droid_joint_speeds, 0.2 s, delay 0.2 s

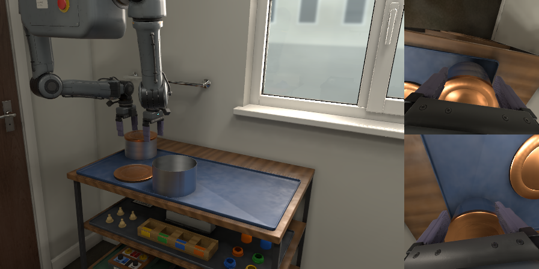R joints 8 -2 -33 79 -24 -85 -34, 396 -2 112, 2 0 -100, -100 -2 -2, 94. L joints -6 -1 -14 93 11 -86 -85, 392 151 111, 3 -3 -100, 100 3 3, 94. Torso joints 703. Base. Camera -782 -899 576, 84 46 -29, 49 -87 3

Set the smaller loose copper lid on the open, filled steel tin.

[0.03, -0.03, 0.02, -0.06, 0.00, -0.03, -0.01, 0.00, 0.03, -0.02, 0.02, -0.05, -0.01, -0.02, -0.01, 0.00, 0.000, 0.000, 0.000, 0.00]
